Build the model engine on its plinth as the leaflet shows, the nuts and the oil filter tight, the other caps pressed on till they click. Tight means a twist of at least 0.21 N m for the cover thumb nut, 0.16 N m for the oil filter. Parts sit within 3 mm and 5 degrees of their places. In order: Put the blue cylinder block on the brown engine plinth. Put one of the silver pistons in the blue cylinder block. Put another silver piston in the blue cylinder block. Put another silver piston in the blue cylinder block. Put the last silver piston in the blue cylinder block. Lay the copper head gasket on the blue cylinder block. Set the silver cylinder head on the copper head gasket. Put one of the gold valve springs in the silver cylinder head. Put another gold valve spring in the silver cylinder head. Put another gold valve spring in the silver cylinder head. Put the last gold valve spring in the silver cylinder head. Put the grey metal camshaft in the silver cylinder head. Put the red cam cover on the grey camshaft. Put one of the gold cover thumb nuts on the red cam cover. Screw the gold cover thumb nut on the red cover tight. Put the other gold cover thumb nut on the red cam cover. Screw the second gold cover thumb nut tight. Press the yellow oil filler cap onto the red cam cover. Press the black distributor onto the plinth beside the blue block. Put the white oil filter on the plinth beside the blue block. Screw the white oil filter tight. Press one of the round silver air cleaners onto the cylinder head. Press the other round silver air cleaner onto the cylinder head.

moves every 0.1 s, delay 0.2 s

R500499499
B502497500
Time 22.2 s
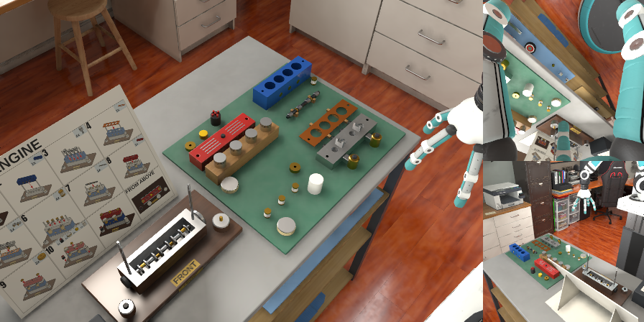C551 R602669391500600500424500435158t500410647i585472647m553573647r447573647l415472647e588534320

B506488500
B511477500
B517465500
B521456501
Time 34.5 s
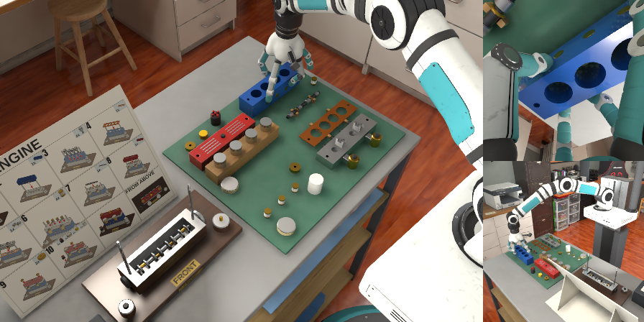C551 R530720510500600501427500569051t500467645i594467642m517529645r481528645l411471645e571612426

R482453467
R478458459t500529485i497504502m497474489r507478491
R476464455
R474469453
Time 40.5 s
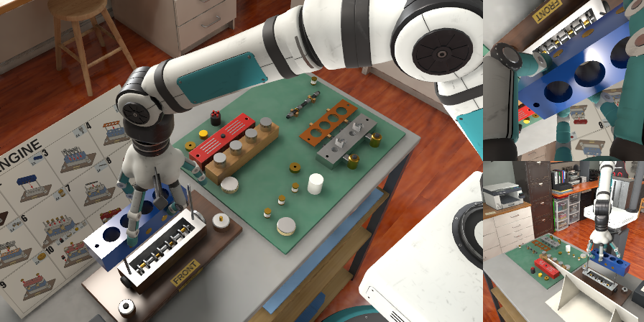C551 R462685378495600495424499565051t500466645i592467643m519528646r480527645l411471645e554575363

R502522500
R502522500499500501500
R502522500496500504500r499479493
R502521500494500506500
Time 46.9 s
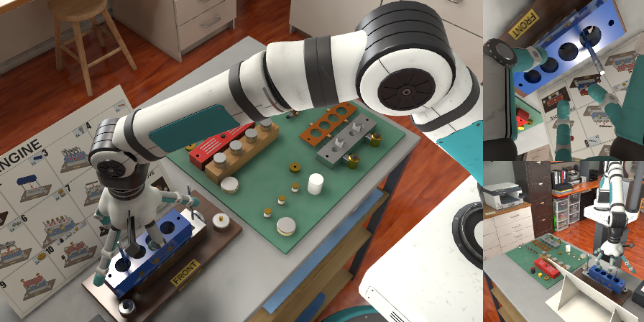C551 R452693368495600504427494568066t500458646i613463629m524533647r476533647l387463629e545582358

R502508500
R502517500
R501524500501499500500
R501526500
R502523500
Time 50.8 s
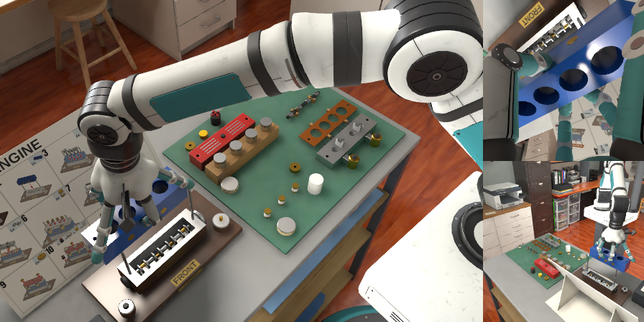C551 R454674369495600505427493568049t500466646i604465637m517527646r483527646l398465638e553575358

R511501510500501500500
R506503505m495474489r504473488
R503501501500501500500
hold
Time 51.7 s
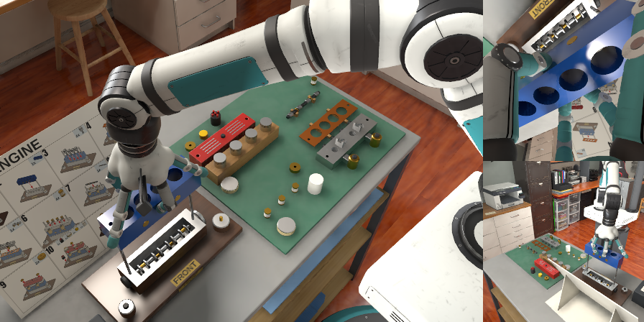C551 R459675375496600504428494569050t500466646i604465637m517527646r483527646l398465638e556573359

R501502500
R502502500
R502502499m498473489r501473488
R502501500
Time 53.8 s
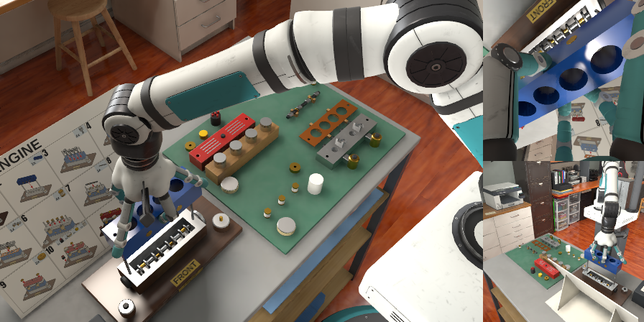C551 R458688375496600504427495568050t500466646i603465637m518527646r482527646l398464638e551577360

R502522500
R502522500499500501500
R502521500499500502500m503473490r496472489
R502518500
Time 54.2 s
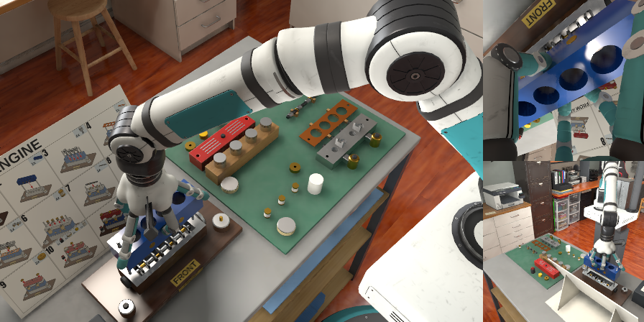C551 R458699375496600503427495568050t500465646i603465637m518527646r482527646l398464638e547580361

R501514500
R501511500
R501508499r495471489
R501505499
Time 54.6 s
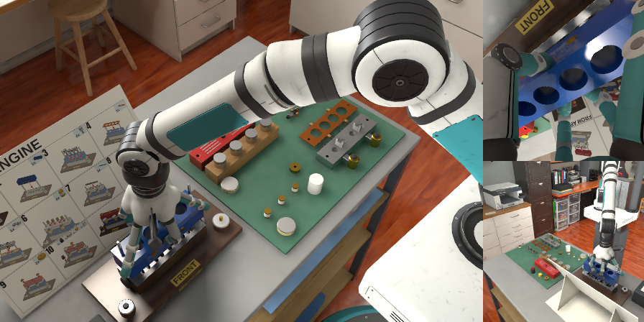C551 R458706375495600503427494568050t500465646i603465637m518527647r482527646l398464638e544583361

R501504499
R501504499
R501505499
R501504500m504473490r494471489
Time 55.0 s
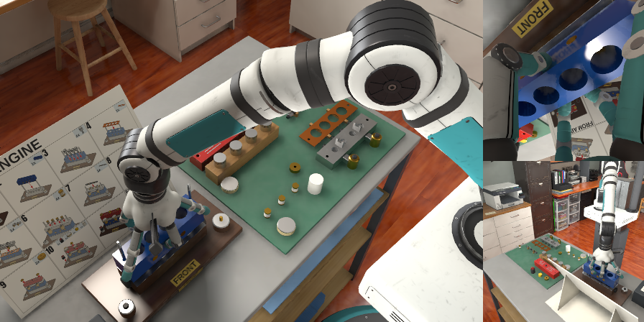C551 R458709375495600503427494568050t500465646i603465637m518526647r482527646l398464638e543585361

R502503500
R502501500
hold
hold
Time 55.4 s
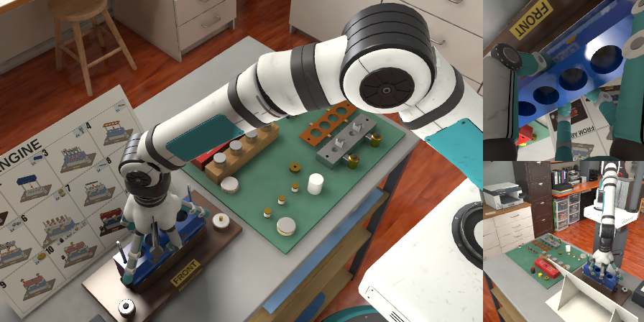C551 R458711375495600503427494568050t500465646i603465637m518526647r482527646l398464638e542586362

R502499501t500524489i500501500m501479493r498478493l500502501
Rt500509497i499501501m500494498r500494498l501501501
R502499500t500499500i500500501m501500500r499500500l501500500
Rm501500500r499500500
Ri499500501m501500500r498500500l500501500
Rt500500499i504499497m501500500l498501499
R501499500t500498500m503502500r497501500
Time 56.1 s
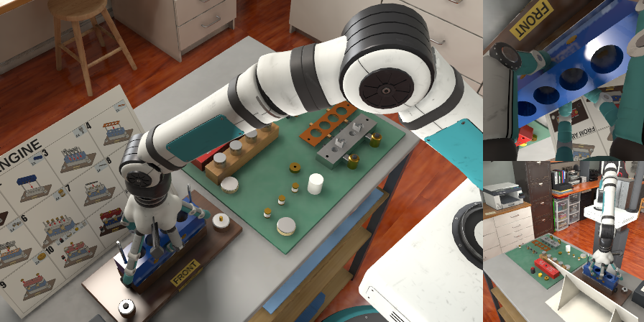C551 R458711375495600503427494568054t500463646i604465637m519529647r482529647l401464640e542586362

Rt500494500i502500499m506505500r495504500l494501496
Ri504500497r494505499l489500492
Rt500497500i504499496r496503500l490501493
R501497500t500501500i504499496r499501500l485499487
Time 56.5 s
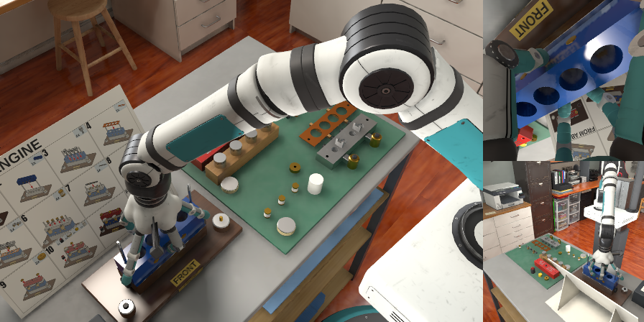C551 R458711375495600503427494568065t500458646i607465634m523532647r477532646l397464637e542586362

R502489500i504499496l494499495
R502478500i504499496m500499499
R502465500i507498494
R501455500
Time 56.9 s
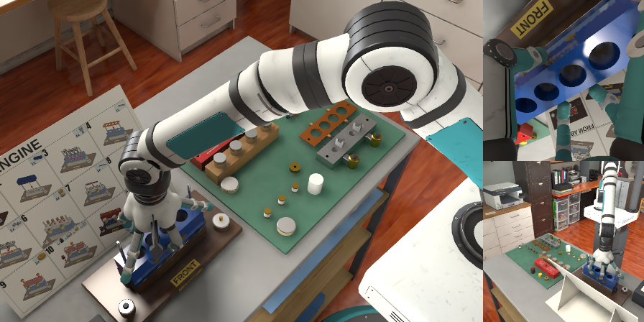C551 R458706375495600503427494568066t500459646i608465634m524534647r476534646l388464630e544584361

R501450499i504499496
R502453499i503499498
R502464500
R501476500i502500498
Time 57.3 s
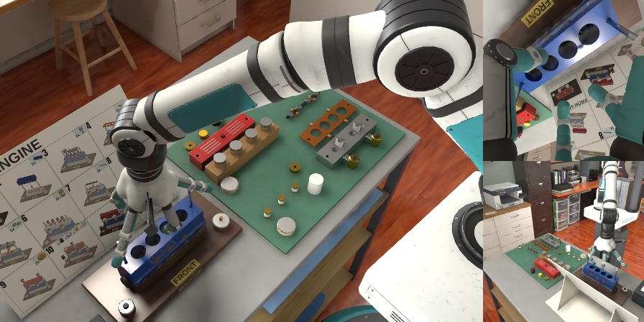C551 R459687375495600503427494568066t500459646i611464631m524533646r476534646l388464630e552576360

R500488500i501500499
hold
R502499500
hold
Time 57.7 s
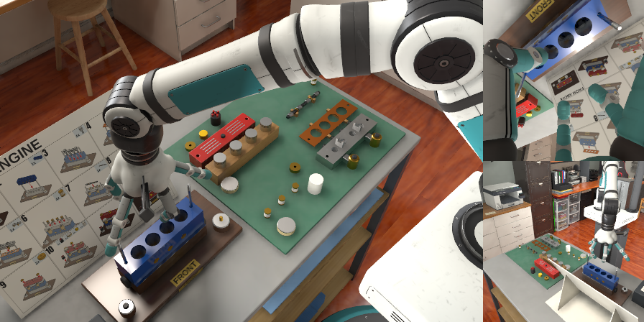C551 R458681375495600503427494568066t500459646i613464629m524533646r476534646l388464630e554575360

hold
Rt500493503i496501504m504506503r496505503l503501503
Rt500477505i488504510m513519505r486518505l512504509
Rt500462502i479507514m522531502r477531502l521506514
Rt500464498i477507513m523532497r477532497l522507513
Rt500475495i484505508m516522495r484522495l515505508
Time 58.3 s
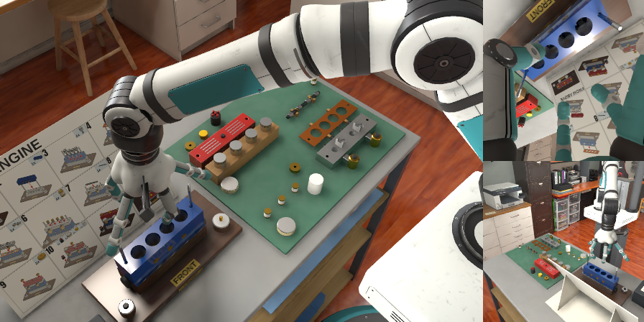C551 R458681375495600503427494568111t500436651i601467638m537551651r463551651l399467639e554575360

Rt500488497m508511497
hold
hold
hold
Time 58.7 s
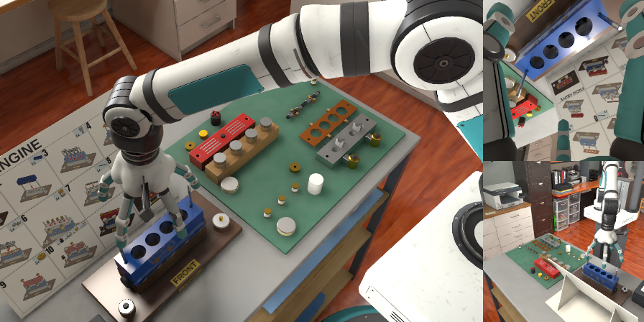C551 R458681375495600503427494568158t500411647i586472646m553572647r448572647l413472646e554575360

R502496501t500503500i497501501m499499500r501499500l502501500
R504494503500499500500t500506500i494502500m497496500r503496500l506502500
R506493507t500509500i491503500m495493500r505493500l508502500
R508493510500499500500t500510500i491503500m494492500r506492500l509503500
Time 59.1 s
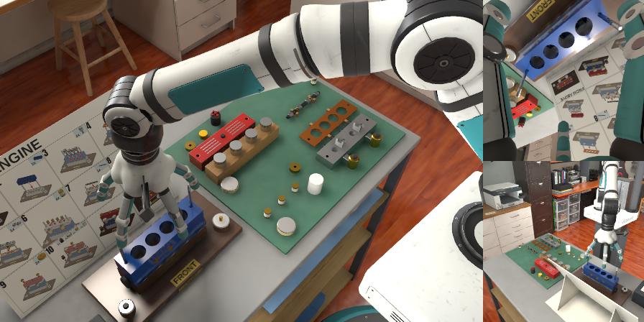C551 R459680375495600503427494568158t500414647i583473647m551571647r449571647l417473647e554574360

R511493514500499500500t500509500i491503500m494492500r506492500l509503500
R513494516500498500500t500506500i490503500m494492500r506492500l510503500
R515495519t500505500i490503500m494492500r506491500l510503500
R516496522500498499500t500505500i489503500m494492500r507491500l511503500
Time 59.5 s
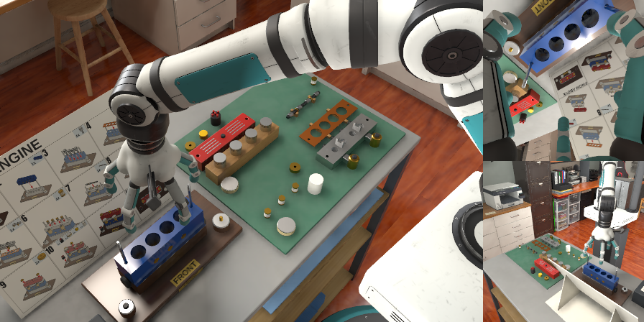C551 R462677380495600503426494567135t500425647i572477647m545562647r455562647l427477647e557572362

R517496523500497499500t500506500i489504500m494492500r507491500l511503500
R518498524t500507500i489504500m494492500r507491500l511504500
R518498524500498500500t500508500i489504500m494491500r506491500l510504500
R518498524500497500500t500508500i489503500m494491500r506491500l510504500
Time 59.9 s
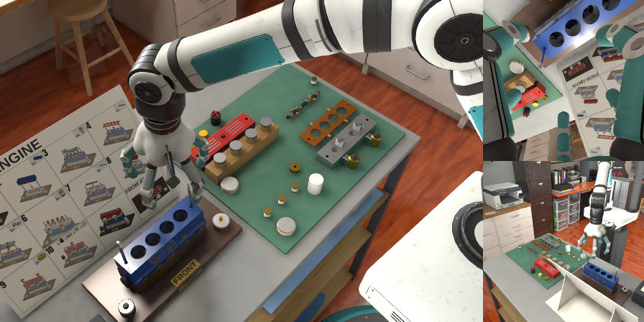C551 R468676390496600502423495564113t500432647i559481647m537552647r464551647l441480647e561570365

R518499525500497499500t500508500i489503500m493491500r507491500l511503500
R518500525500498499500t500508500i489504500m493491500r507490500l511503500
R518500524500498499500t500509500i489504500m493491500r507490500l511503500
R518500524500498500500t500510500i489504500m493491500r507490500l511504500
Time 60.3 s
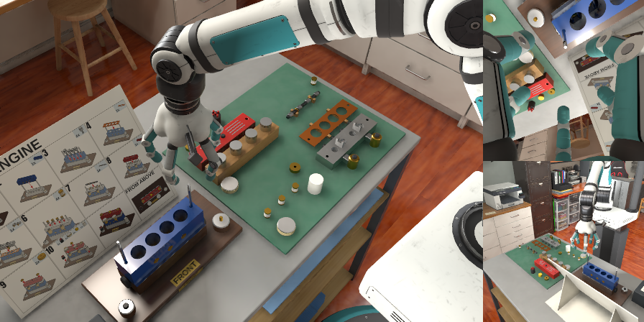C551 R476676400496600502421496561089t500442647i546485647m530541647r471540647l453485647e565569368

R518501524500498500500t500510500i489503500m493490500r507491500l511504500
R518502524500497499500t500510500i489504500m493490500r507491500l511504500
R518502524500497499500t500511499i495502499m495493499r504495499l506502499
R518502524500498500500t500511499i495502499m496495499r503495499l506502499
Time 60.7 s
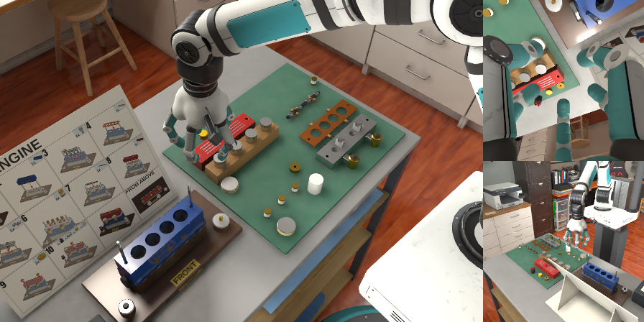C551 R484677412497600501418497558059t500456647i531490647m520528647r481527647l468490647e568568372

R518502525500498500500t500511500i497501500m497496500r502497500l504501500
R518502524500497499500t500508500i499500500m499499500r500499500l501500500
R518503524t500507497i489503495m493490495r507490495l511504495
R518504524501498500500t500501500i499500500m499499500r501499500l501500500
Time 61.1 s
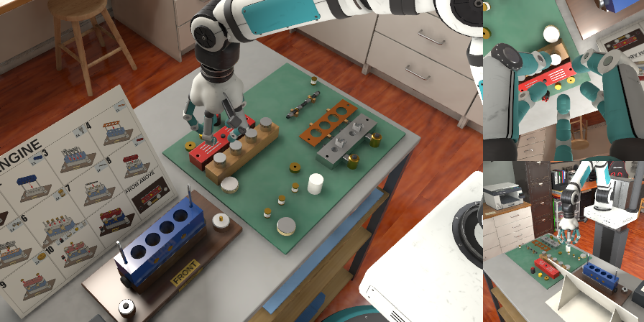C551 R491679423498600500416498555042t500469647i527491646m517523647r483523647l473491647e570568376

R518505524501497500500t500502499i498501499m499498499r501499499l502501499
R518504524500497499500t500511496i488504494m492489494r507490494l512504494
R517505524500498499500t500500501i503499501m502502501r498502501l498499501
R517506524500498500500t500499501i501500501m501501501r499501501l499500501
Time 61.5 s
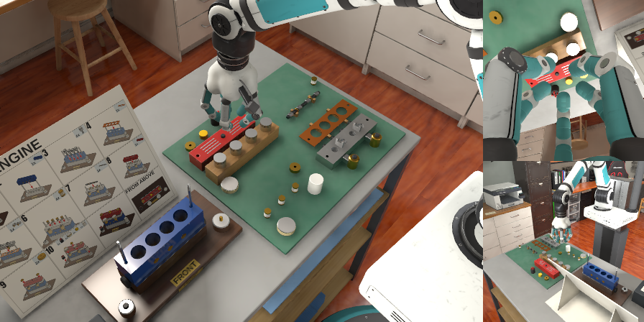C551 R498681434498600500414498551028t500475644i520494643m512517644r488517644l480494644e571569380

R518506523500498500500t500495503i509497504m506508504r495507504l492497504
R518506523500498500500m503504502
R517508523500498499500
R516509523500498499500
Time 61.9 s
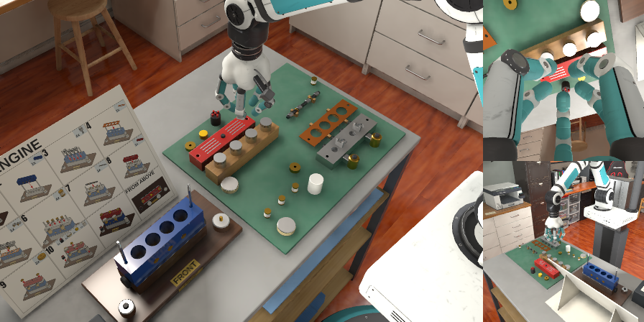C551 R504684443499600500413499549034t500473646i523492645m515520646r485520645l477492645e572570385

R516510523501497500500
R517511522
R516513520500499500500
R513514517
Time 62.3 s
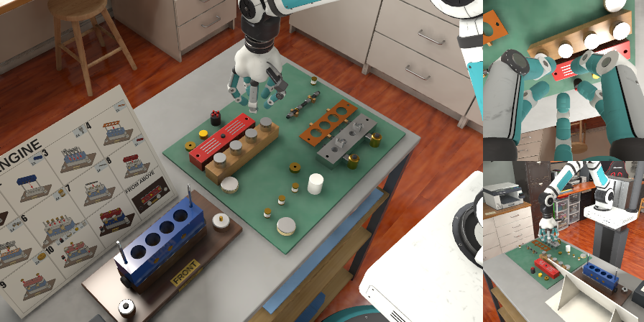C551 R511688453499600500411499546037t500473647i526492646m516521647r484521646l475492646e572573390

R510514514
R509514510
R507512507
R504511504
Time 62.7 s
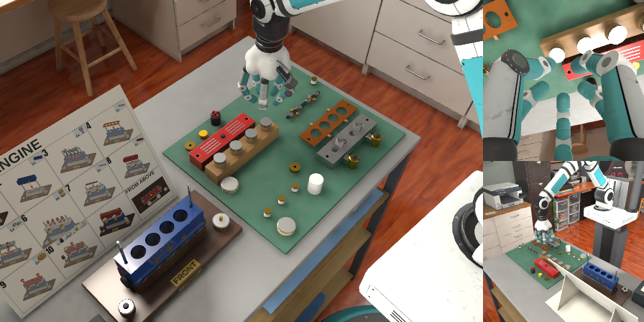C551 R516695460499600500411500545037t500473647i526492646m516521647r484521646l475492646e572576395

R502508502500499500500
R502505500500498499500
R502502500
R501500500500499500500
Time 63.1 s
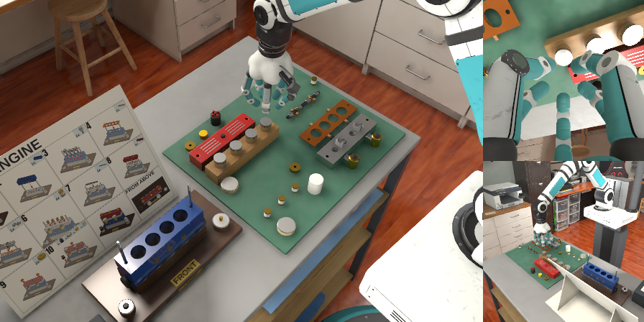C551 R517699462500600500410500544037t500473647i526492646m516521647r484521646l475492646e571578397

R501499500
hold
R501501499
R501508499
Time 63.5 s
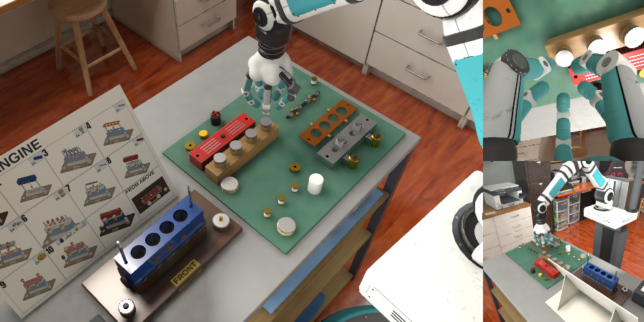C551 R517700462500600500410500543037t500473647i526492646m516521647r484521646l475492646e570578397

R501517500
R500524500
R500527499501500501500
R501524499
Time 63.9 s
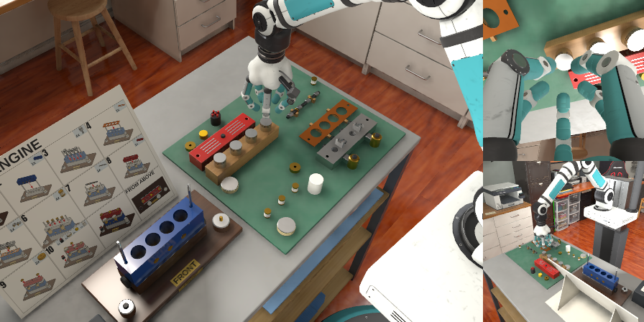C551 R517705462500600499410500543037t500473647i526492646m516521647r484521646l475492646e568581400

R502519499
R501514500
R501510500
R501505500
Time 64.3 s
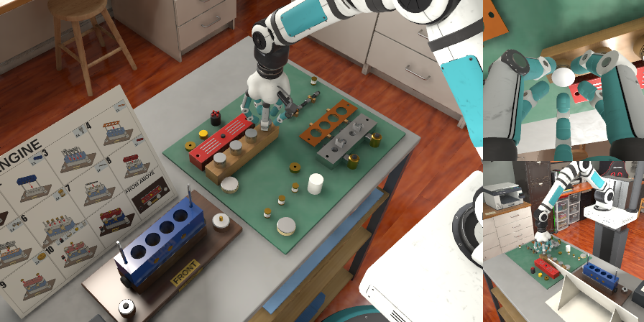C551 R517716461500600500410500543037t500473647i526492646m516521647r484521646l475492646e566585403

hold
hold
Rt500502500i499500501m499499500r501499501l501500501
Rt500506500i496501501m497496500r503497501l504502501
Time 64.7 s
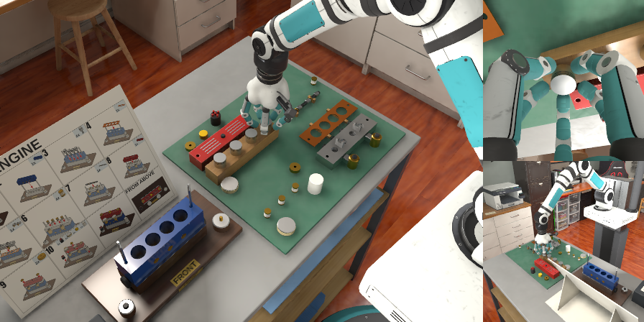C551 R516717461499600500410499543037t500473647i526492646m516521647r484521647l475492647e565586403

Rt500509500i493502500m495493500r505494500l508503500
Rt500508500i490503500m494491500l506502500
Rt500504499i494502499m497495499r504495499l506502499
Ri498501499m498497499r502497499l503501499
Rt500507497i494502496m495493495r505493496l509503496
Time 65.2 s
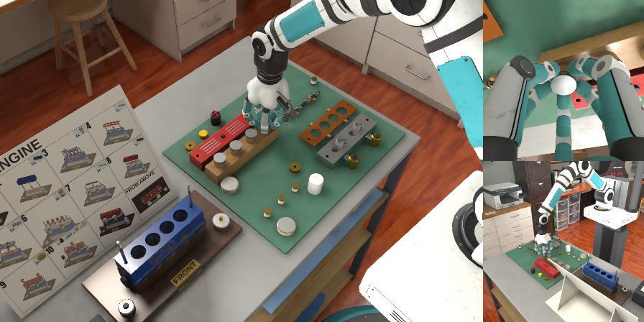C551 R516717461499600500410499543026t500479648i520493648m512517648r487518648l479493648e566586403

Rt500510495i489504494m492489493r508489493l513504493
Rt500512494i486505492m490487491r509486491l516505491
Rt500510495i488504494m491489493r508489493l513504493
Rt500508496i491503495m493491494r506491494l511504494
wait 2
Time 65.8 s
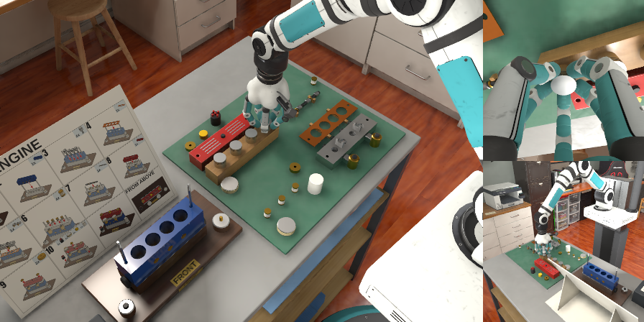C551 R516717461499600500410499543024t500480647i519494647m512516647r488517647l481494647e565586403

R501488500r506490495
R501476499
R501462498
R499451495
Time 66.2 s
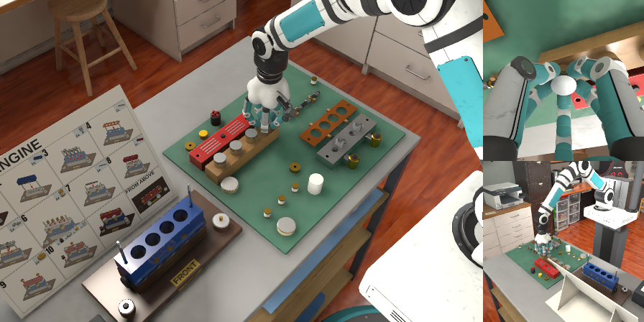C551 R516712461499600500410499543025t500480647i519494646m512517647r488517647l480494647e567583401

R492445488t500509496i490503495m492490494l512504494
R486446478
R480451469t500510495i489504494m491489493r507488493l513504493
R475458462i488504493m490487492r508487492l515504492
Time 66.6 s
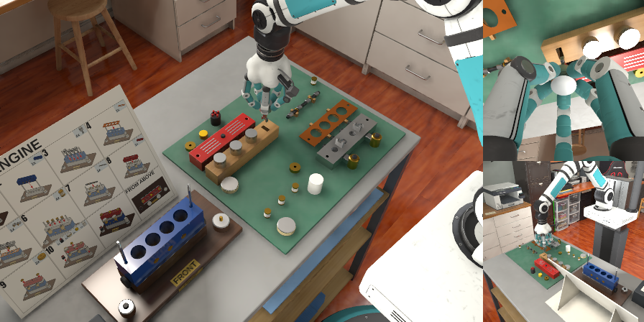C551 R514693458499600501410499543025t500480647i519494646m512517647r488517647l480494647e572574392

R472465457t500511494i487504493l515505492
R470470454r509487492
R469476452
R468480451t500511495
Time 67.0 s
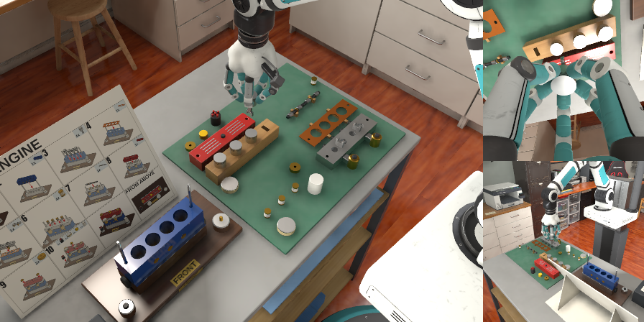C551 R502676441500600501410499543024t500480647i519494646m512516647r488517647l481494647e573568380

R468484451499499500500
R467487450t500509496i489503495m492489493r507488494l513504493
R467491449t500511495i488504494m491488492r508487493l515505492
R466493449t500510495i489503495m491489493r507488493l513504493
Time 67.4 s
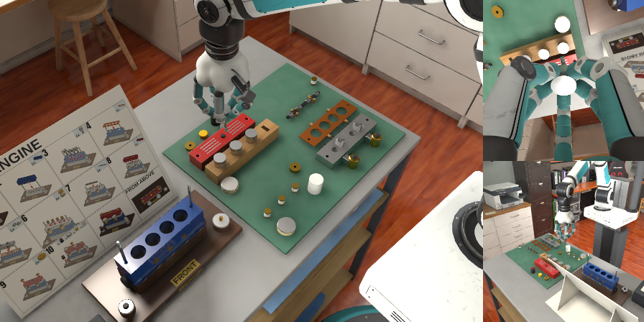C551 R488669419500600501409500542024t500480647i519494646m512516647r488517647l481494647e570567372

R467497449t500511495i488504494m490488492r508487492l515505492
R467500449t500510495i489503494m491489493r507488493l513505493
R467504449t500509496i491503495m492490494r506490494l512504494
R467508449t500508496i491503496m493491495r506490495l511504494
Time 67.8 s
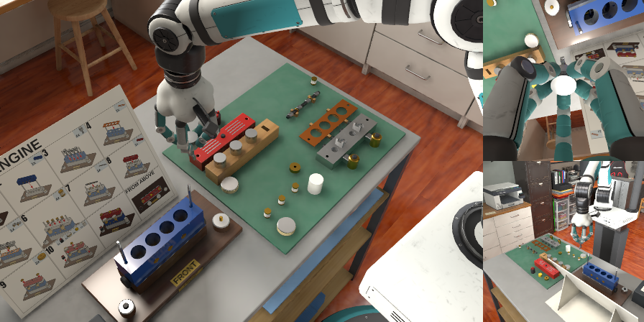C551 R473667397500600501409500542024t500480647i519494646m512516647r488517647l481494647e563570366

R468515450t500509496m492490494r506490494l512504494
R469522453500500501500t500510495i489503495m491489493r507488493l513505493
R474532461t500511494i488504493m490487492r508487492l515505492
R481541470i487504493
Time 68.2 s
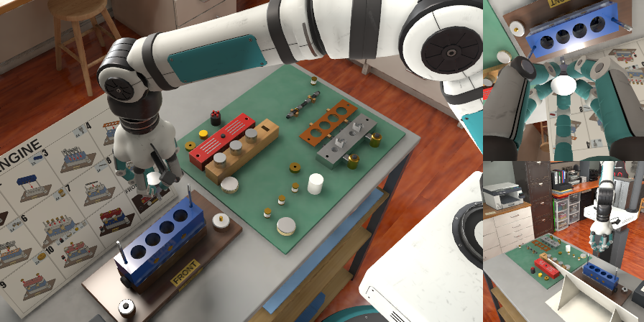C551 R458672375500600501409500542024t500480647i519494647m512517647r488517647l480494647e551577360

R490546484500499501500
R498545495500498501500r509487492
R502535500t500511495
R502523501
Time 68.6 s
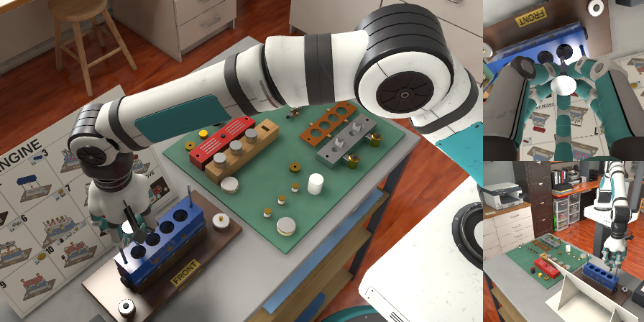C551 R450690364500600501409500542024t500480647i519494646m512516647r488517647l480494647e542585357

R502510501
R502502500t500508496i492502496m493491494r506490494l511504494
hold
hold
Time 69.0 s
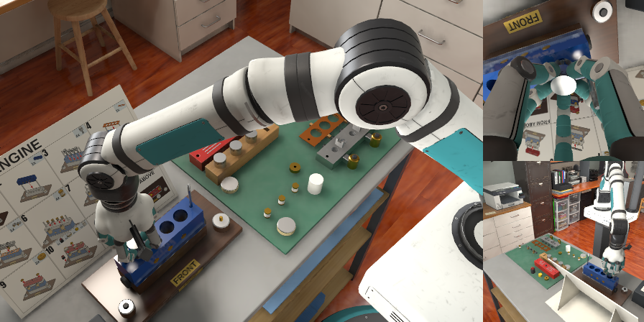C551 R450699364500600501409499541024t500480647i519494646m512516647r488517647l480494647e540587357

Rr506490495
R501501500499499500500
R501503500
R502504500
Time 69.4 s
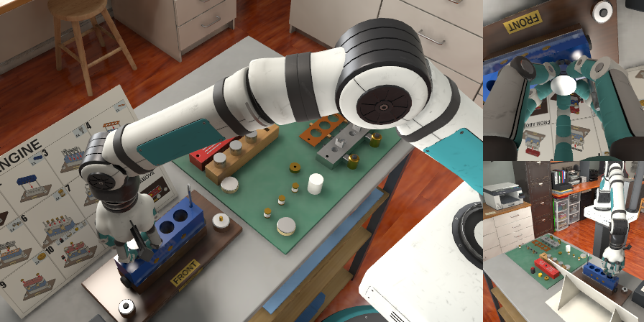C551 R450700364499600501409499541025t500480647i519494646m512516647r488517647l480494647e540588357

R502504500
R502504500
R501504500
R501504500500500500500
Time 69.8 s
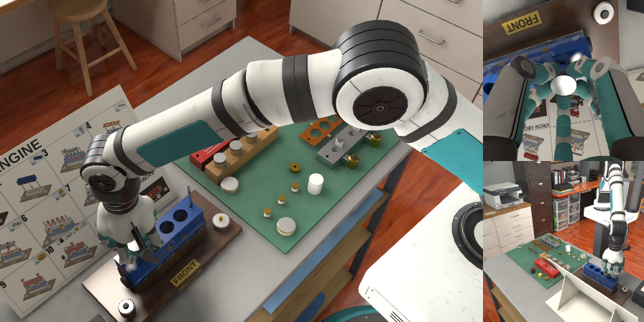C551 R450702364500600500408500540025t500480647i519494646m512516647r488517647l480494647e539589358

R501504500
R502503500
R502503500
hold
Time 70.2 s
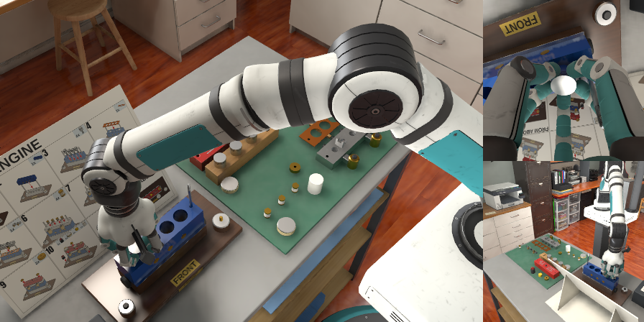C551 R450704364500600500408500540025t500480647i519494646m512516647r488517647l480494647e538590358

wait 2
Rt500504498i496501498m496495497r503495497l506502497
Rt500501500i499500500m500499500r500499500l501500500
Rt500499500i501500500m500501500r500501500l499500500
Rm500501500r500501500
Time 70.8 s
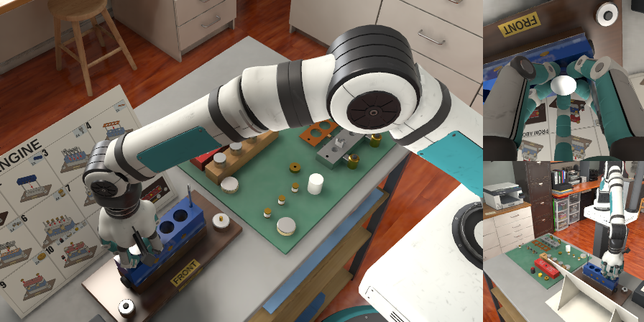C551 R450705364500600500408500540026t500479647i520493647m513517647r488518647l480493647e538590358

Rt500499499i501500499m500501499r500501499l499500499
Rm501501499r499501499
Rt500495500i504498500m503504500r497504500l496498500
Rt500496500m502503500r497503500l496499500
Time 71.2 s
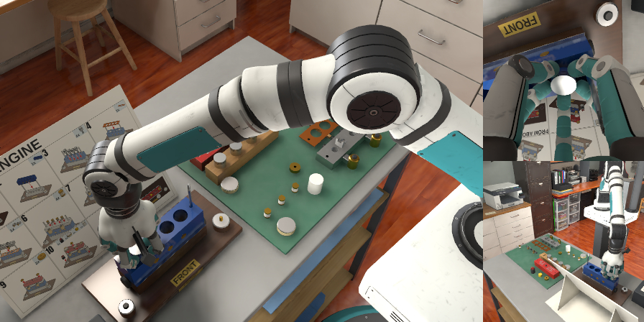C551 R450705364500600500408500540029t500478647i521493646m513518647r487519647l478493647e538590358

Ri503499500r498501500l497499500
Ri501500500l499500500
R501496500
R501489500
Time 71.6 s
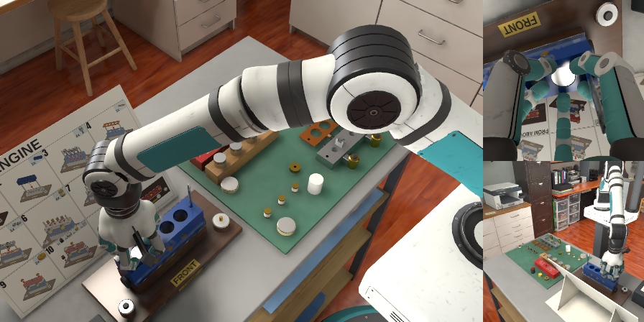C551 R450705364500600500408500540036t500474647i524492646m515521647r484521647l475492647e538590358

R502481500
R502474500
R502475499
R501480499
